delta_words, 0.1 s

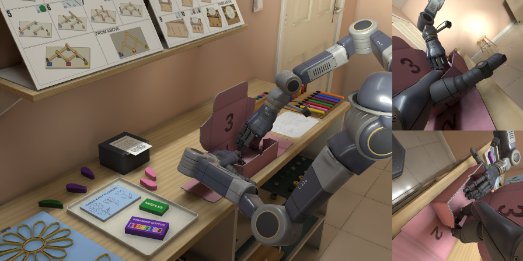R 213 701 1334, -20 89 40, -57 23 -79, 24, tips 17 41 124, 21 54 119, 3 107 125, -13 107 121, -28 103 103. L 124 744 1178, 22 90 37, -59 43 -69, 75, tips 123 -24 44, 22 -112 122, 4 -116 124, -13 -111 120, -29 -106 101. Base. Camera 727, 1 44 90, 100 -2 0

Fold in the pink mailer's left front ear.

R right 3 down 10 near 1 tipright 1 close 14t499500499i500512505m501495500r500495500l500496502 L left 1 down 6 away 1 tipaway 0 close 16t500500501i498508503m499503502r500500500l500500500 B500500500
